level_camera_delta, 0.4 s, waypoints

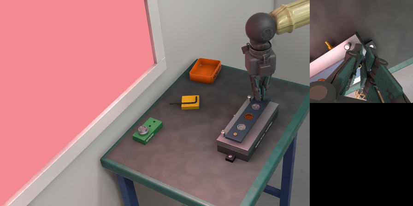R 220 858 1071, 1 100 0, 99 -1 12, 8. Camera 1746, -8 62 78, 99 13 0

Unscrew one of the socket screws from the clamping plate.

R489500493500401501492
